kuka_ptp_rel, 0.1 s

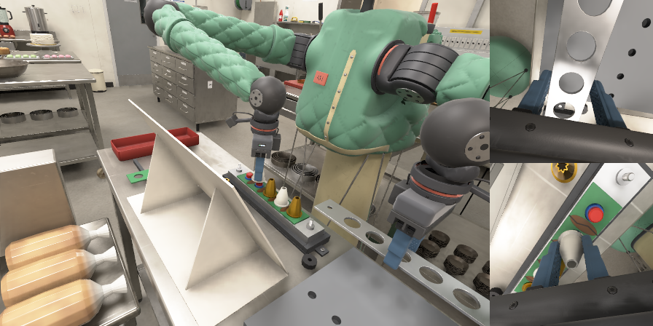R joints 101 15 -106 122 -89 73 -37, 516 128 924, 0 0 -100, -61 -79 0, 28. L joints 122 94 -123 134 88 -91 -47, 489 496 964, 0 0 -100, 100 5 0, 52. Torso joints 641. Camera 888 602 1273, -50 -73 -47, -84 53 7

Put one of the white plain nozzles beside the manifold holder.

R: PTP_REL {A1 -0.44, A2 0.41, A3 0.20, A4 -1.46, A5 0.12, A6 0.38, A7 -11.15}
R: GRIP(23.2)
L: GRIP(41.6)
